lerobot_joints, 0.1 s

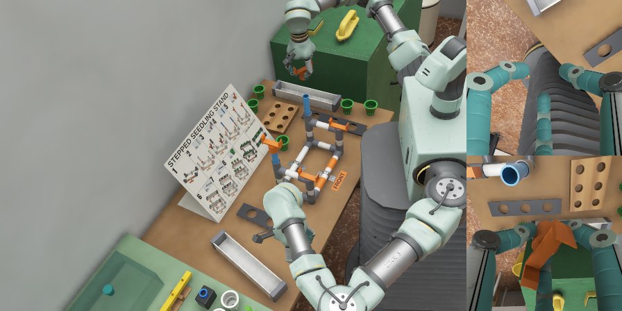R joints 135 69 -119 113 -111 119 -120, 392 -388 297, 0 0 -100, 52 -85 0, 24, tips 0 -18 147, 18 10 146, -19 11 146. L joints 89 52 -80 121 -127 122 -10, 413 238 201, -2 0 -100, 80 -60 -2, 40, tips 0 28 146, 24 -14 147, -24 -14 147. Torso joints 330. Base. Camera 287 826 1329, 23 -62 -75, -97 -12 -20
{"right_j1.pos": 134.6, "right_j2.pos": 68.9, "right_j3.pos": -118.7, "right_j4.pos": 112.9, "right_j5.pos": -111.2, "right_j6.pos": 118.7, "right_j7.pos": -120.5, "right_grip.pos": 17, "right_thumb_x.pos": 0.0, "right_thumb_y.pos": -18.0, "right_thumb_z.pos": 146.7, "right_index_x.pos": 18.0, "right_index_y.pos": 10.2, "right_index_z.pos": 146.1, "right_middle_x.pos": -18.6, "right_middle_y.pos": 11.3, "right_middle_z.pos": 146.4, "left_j1.pos": 89.1, "left_j2.pos": 51.9, "left_j3.pos": -79.8, "left_j4.pos": 121.0, "left_j5.pos": -126.6, "left_j6.pos": 122.1, "left_j7.pos": -9.7, "left_grip.pos": 28, "left_thumb_x.pos": 0.0, "left_thumb_y.pos": 27.8, "left_thumb_z.pos": 146.3, "left_index_x.pos": 24.5, "left_index_y.pos": -13.7, "left_index_z.pos": 146.9, "left_middle_x.pos": -23.8, "left_middle_y.pos": -14.4, "left_middle_z.pos": 146.6, "t1.pos": 330.2, "forward.pos": 0.0, "left.pos": 0.0, "turn_left.pos": 0.0}

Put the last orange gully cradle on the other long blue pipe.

{"right_j1.pos": 135.5, "right_j2.pos": 67.6, "right_j3.pos": -114.2, "right_j4.pos": 115.3, "right_j5.pos": -110.5, "right_j6.pos": 124.0, "right_j7.pos": -93.6, "right_grip.pos": 7, "right_thumb_x.pos": 0.0, "right_thumb_y.pos": -8.4, "right_thumb_z.pos": 142.6, "right_index_x.pos": 7.6, "right_index_y.pos": 4.7, "right_index_z.pos": 141.5, "right_middle_x.pos": -7.1, "right_middle_y.pos": 4.5, "right_middle_z.pos": 141.2, "left_j1.pos": 89.1, "left_j2.pos": 51.9, "left_j3.pos": -79.9, "left_j4.pos": 120.9, "left_j5.pos": -126.6, "left_j6.pos": 122.1, "left_j7.pos": -9.7, "left_grip.pos": 28, "left_thumb_x.pos": 0.0, "left_thumb_y.pos": 27.4, "left_thumb_z.pos": 146.4, "left_index_x.pos": 24.4, "left_index_y.pos": -13.5, "left_index_z.pos": 146.9, "left_middle_x.pos": -23.9, "left_middle_y.pos": -14.5, "left_middle_z.pos": 146.6, "t1.pos": 330.2, "forward.pos": 0.0, "left.pos": 0.0, "turn_left.pos": 0.0}
